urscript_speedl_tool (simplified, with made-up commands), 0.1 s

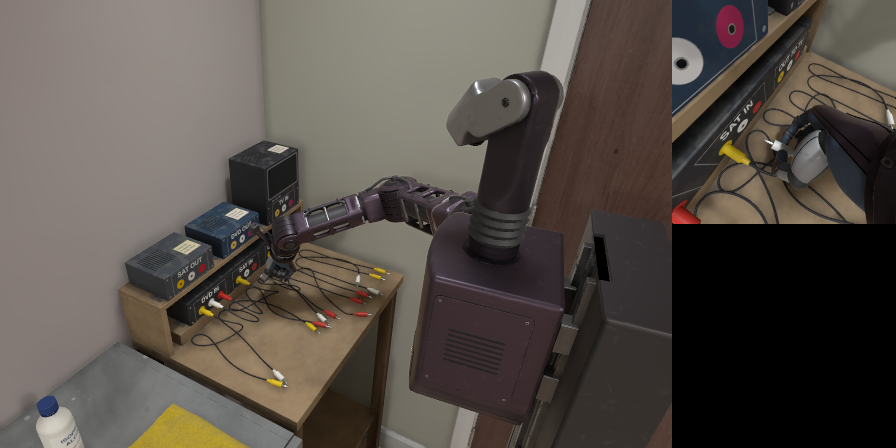R -157 765 983, -51 84 -18, 36 41 84, 1, tips 14 29 90, 17 47 91, 5 38 53, -9 36 47, -18 35 43. Base. Camera 1619, 1 51 86, 100 -3 0

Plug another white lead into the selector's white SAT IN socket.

speedl(in_tool([0.040, 0.009, 0.033, -0.10, 0.05, 0.23]), a=5)
rq_move(255)
set_thumb([0.007, -0.011, 0.010])
set_index([0.003, 0.010, 0.012])
set_middle([0.000, 0.000, 0.000])
set_ring([0.000, 0.000, 0.000])
set_little([0.000, 0.000, 0.000])
set_base([0.000, 0.000, 0.00])
